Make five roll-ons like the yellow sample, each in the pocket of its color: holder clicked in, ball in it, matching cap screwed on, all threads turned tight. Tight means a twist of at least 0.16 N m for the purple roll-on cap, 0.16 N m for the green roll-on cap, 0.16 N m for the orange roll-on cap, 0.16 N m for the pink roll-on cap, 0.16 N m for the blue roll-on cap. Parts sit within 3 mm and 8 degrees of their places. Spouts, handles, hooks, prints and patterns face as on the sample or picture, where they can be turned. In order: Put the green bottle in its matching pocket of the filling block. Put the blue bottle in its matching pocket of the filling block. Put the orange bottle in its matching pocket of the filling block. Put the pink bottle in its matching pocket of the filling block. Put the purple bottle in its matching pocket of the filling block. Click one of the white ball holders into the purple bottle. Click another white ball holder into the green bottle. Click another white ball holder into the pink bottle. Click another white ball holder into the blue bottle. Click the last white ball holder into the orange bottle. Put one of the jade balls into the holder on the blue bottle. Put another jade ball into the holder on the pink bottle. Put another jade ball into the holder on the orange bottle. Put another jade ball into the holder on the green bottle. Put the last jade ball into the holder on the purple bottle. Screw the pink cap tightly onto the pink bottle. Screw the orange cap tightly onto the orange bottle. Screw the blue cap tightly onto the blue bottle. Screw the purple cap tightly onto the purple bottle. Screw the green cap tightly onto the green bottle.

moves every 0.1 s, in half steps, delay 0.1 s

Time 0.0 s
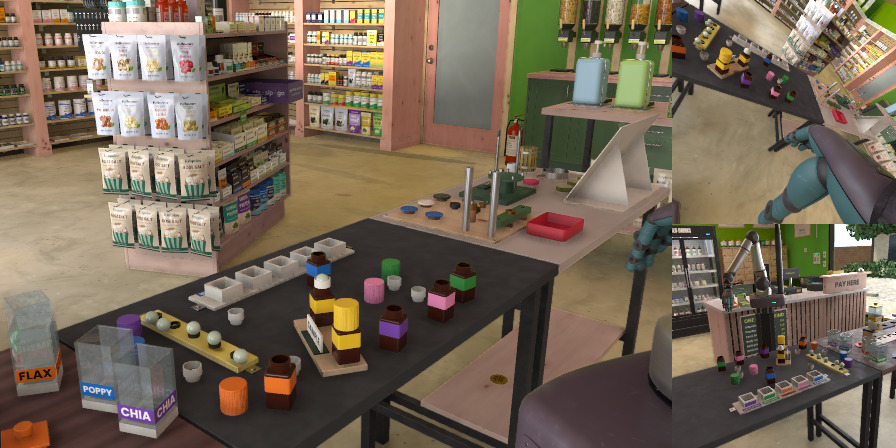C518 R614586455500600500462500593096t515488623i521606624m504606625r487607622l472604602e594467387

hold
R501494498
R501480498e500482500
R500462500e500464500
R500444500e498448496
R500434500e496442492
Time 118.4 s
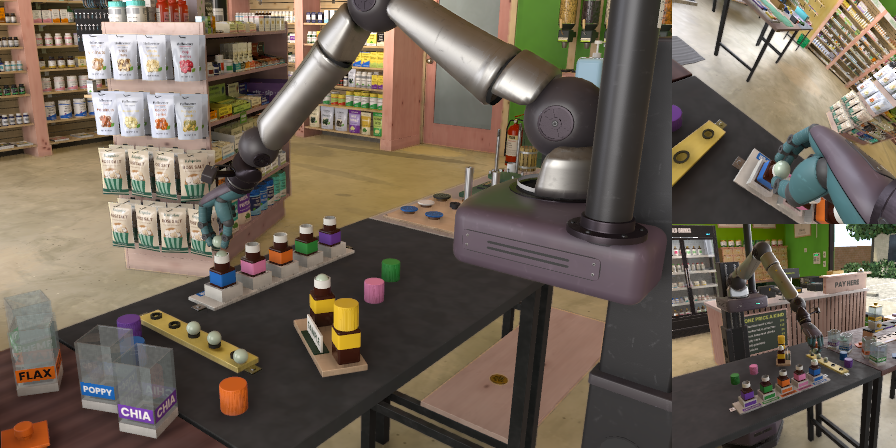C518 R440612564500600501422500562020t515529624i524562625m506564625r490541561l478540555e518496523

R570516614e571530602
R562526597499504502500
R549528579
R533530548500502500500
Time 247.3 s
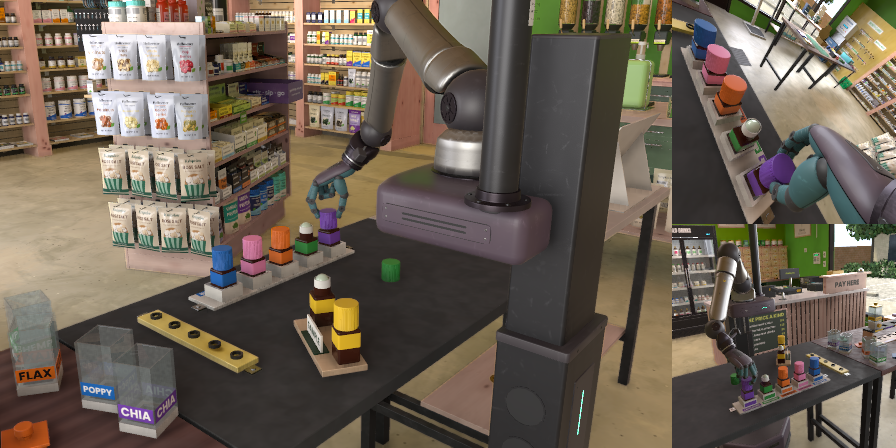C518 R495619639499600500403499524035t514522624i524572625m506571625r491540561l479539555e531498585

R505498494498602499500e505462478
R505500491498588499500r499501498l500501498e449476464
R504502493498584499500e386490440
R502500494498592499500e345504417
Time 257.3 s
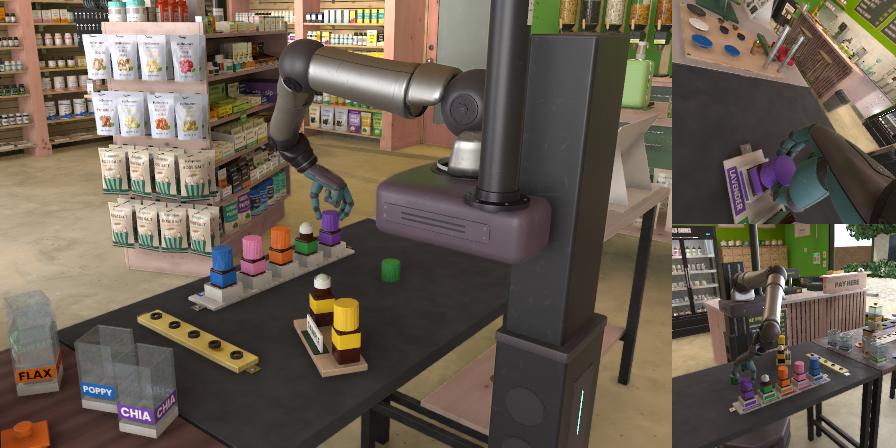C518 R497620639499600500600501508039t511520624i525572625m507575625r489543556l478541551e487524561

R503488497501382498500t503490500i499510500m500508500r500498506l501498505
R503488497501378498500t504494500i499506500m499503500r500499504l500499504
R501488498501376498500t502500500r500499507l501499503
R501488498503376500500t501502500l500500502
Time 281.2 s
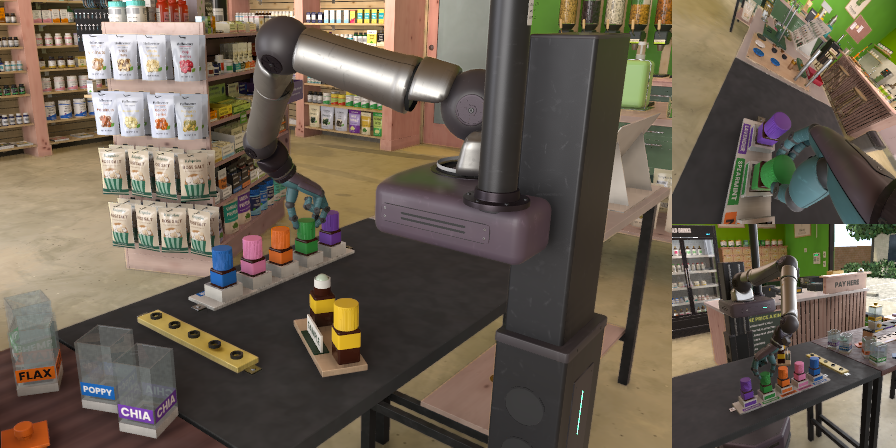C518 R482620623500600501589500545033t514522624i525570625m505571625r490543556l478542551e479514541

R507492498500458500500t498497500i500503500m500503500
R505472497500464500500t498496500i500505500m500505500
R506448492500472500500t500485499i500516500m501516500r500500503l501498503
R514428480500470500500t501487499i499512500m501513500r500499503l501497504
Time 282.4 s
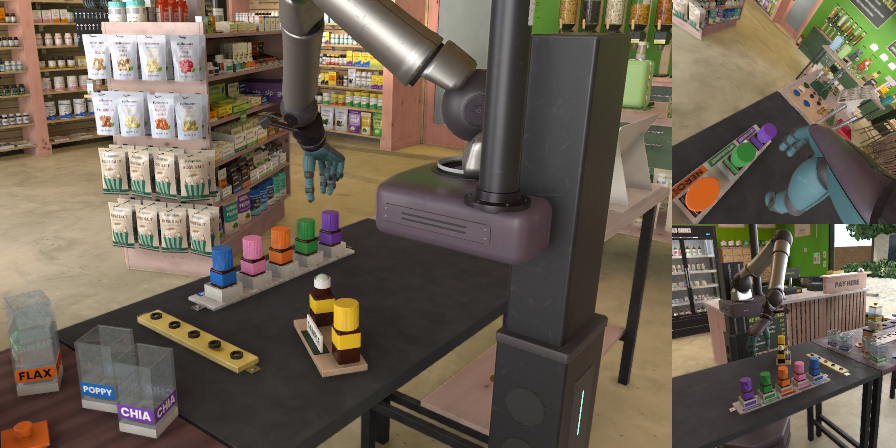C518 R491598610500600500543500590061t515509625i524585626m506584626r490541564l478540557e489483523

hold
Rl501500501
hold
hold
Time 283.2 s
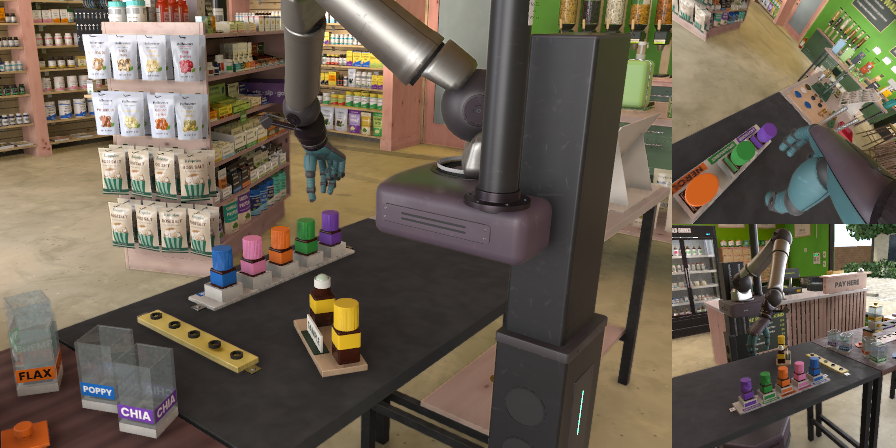C518 R491598610500600500541500591061t515509625i524585626m506584626r490541566l479539560e490482523

done
